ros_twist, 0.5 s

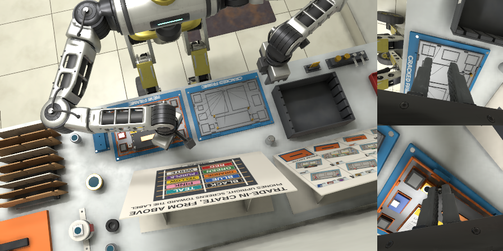R 404 -83 26, 0 0 -100, 77 -63 0, 8. L 310 255 111, 0 0 -100, 100 -1 0, 25. Base. Camera 668 -67 989, -29 5 -96, 25 97 -2

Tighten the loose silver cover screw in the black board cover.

right_twist: {linear: {x: 0.001, y: 0.000, z: -0.002}, angular: {x: 0.00, y: 0.01, z: -0.95}}
right_gripper: {position: 0.000}
left_twist: {linear: {x: 0.000, y: 0.000, z: 0.000}, angular: {x: 0.00, y: 0.00, z: 0.00}}
left_gripper: {position: 0.025}
cmd_vel: {linear: {x: 0.000, y: 0.000}, angular: {z: 0.000}}
